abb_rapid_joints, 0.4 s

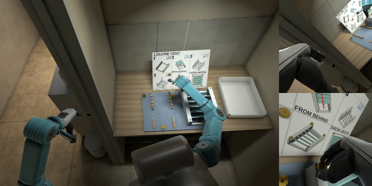R joints 57 54 -29 88 25 -103 77, 558 -520 95, 1 1 -100, 32 -95 0, 21, tips 15 28 124, 21 65 125, 4 64 125. L joints 140 44 -65 85 108 -106 20, 434 217 509, 0 0 -100, -82 57 0, 96, tips 15 12 123, 21 -106 124, 4 -106 125. Torso joints 226. Base. Camera 1 135 1216, 51 -26 -82, -51 -86 -4
T_ROB_R: MoveAbsJ [57.1,54.1,-29.2,88.2,25.5,-103.3,76.6], vmax, fine, tool0;
T_ROB_R: g_MoveTo 21.4;
T_ROB_R: Set_thumb [14.5,27.8,124.5];
T_ROB_R: Set_index [21.3,64.5,125.0];
T_ROB_R: Set_middle [4.4,64.1,124.9];
T_ROB_L: MoveAbsJ [140.5,44.0,-64.8,84.8,108.4,-105.9,19.9], vmax, fine, tool0;
T_ROB_L: g_MoveTo 96.0;
T_ROB_L: Set_thumb [15.2,12.0,123.1];
T_ROB_L: Set_index [21.2,-105.7,124.2];
T_ROB_L: Set_middle [4.1,-106.2,125.3];
Set_torso [225.6];
Set_base [0.0,0.0,0.0];

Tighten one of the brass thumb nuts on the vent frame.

T_ROB_R: MoveAbsJ [47.0,65.8,-23.8,93.3,44.7,-78.2,45.0], vmax, fine, tool0;
T_ROB_R: g_MoveTo 27.5;
T_ROB_R: Set_thumb [15.2,25.5,124.5];
T_ROB_R: Set_index [21.3,67.4,125.5];
T_ROB_R: Set_middle [4.2,67.5,125.0];
T_ROB_L: MoveAbsJ [140.4,44.0,-64.8,84.8,108.3,-105.8,19.8], vmax, fine, tool0;
Set_base [0.1,0.0,0.0];
